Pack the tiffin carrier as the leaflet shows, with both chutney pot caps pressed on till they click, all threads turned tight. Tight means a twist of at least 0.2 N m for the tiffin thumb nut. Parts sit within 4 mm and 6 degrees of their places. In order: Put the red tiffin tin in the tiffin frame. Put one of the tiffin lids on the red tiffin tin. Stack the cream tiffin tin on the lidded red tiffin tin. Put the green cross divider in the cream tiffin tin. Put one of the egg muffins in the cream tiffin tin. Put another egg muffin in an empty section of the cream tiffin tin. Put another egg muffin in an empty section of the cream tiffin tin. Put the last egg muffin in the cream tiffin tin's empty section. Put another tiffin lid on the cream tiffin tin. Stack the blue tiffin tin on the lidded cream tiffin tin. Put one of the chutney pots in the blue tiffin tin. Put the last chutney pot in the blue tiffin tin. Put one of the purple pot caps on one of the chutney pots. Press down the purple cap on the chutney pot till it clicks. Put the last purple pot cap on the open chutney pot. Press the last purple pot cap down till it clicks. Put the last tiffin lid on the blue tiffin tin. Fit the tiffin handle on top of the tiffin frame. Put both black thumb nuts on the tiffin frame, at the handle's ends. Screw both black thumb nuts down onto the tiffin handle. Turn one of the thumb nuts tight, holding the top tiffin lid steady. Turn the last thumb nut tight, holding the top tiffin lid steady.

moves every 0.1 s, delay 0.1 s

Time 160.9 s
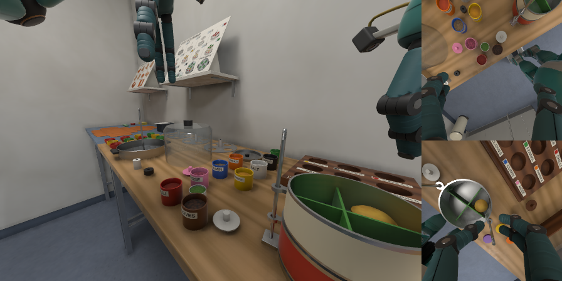C514 R558509286512599502598488515024t500479646i512520647m488520647e589450221 L482486313500600500516500401126t500582642i512419643m488419642e413452326 E546514

R500521500
hold
hold
hold
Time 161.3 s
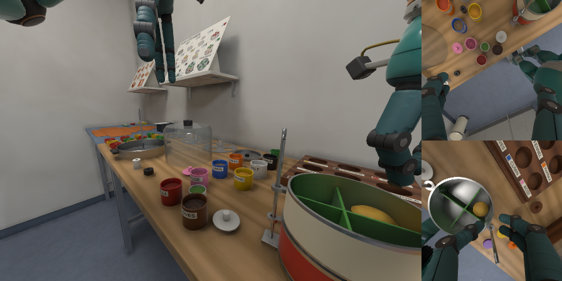C514 R558516286512599502598488515024t500479646i512520647m488520647e590455221 L482486313500600500516500401126t500582642i512419643m488419642e412452326 E546514

R500515500e500504501
R500528500
R500526499
R500516500
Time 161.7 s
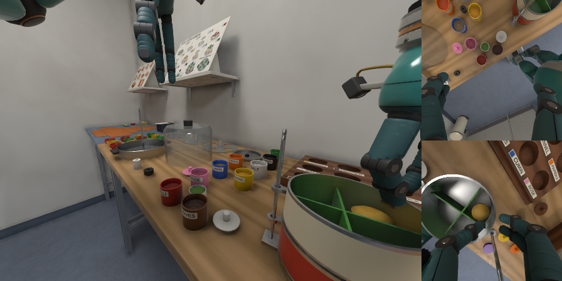C514 R558524286512599502598488515024t500479646i512520647m488520647e590457222 L482486313500600500516500401126t500582642i512419643m488419642e412453326 E546514

R500510500500500500500
R500507500
R500504500
R500504500
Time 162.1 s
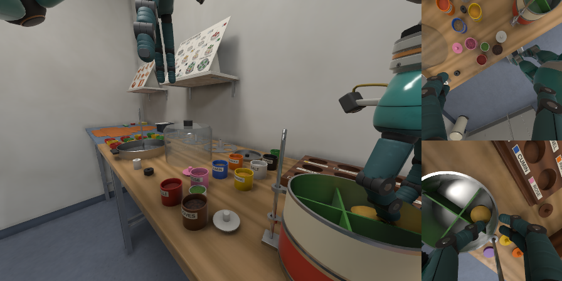C514 R558528286512599502598488515023t500480645i512520647m488520647e591460223 L482486313500600500516500401126t500582642i512419643m488419642e413453326 E546514

R500504502
R500503504
R500502505
R500501505t500498501
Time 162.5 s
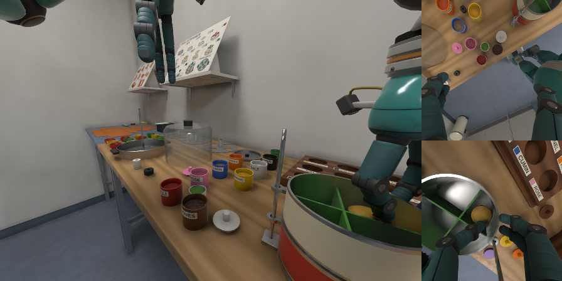C514 R558528288512599502598488515023t500480645i512520647m488520647e590461223 L482486313500600500516500401126t500582642i512419643m488419642e413453326 E546514

hold
Rt500497501
R500499500
R500497500
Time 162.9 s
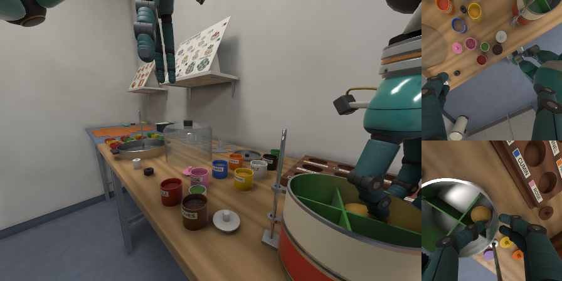C514 R558528288512599502598488515024t500480645i512520647m488520647e589461224 L482486313500600500516500401126t500582642i512419643m488419642e413453326 E546514

R500492500t500498500
R500487500t500501500
R500479500500500501500
R501471501499500503500
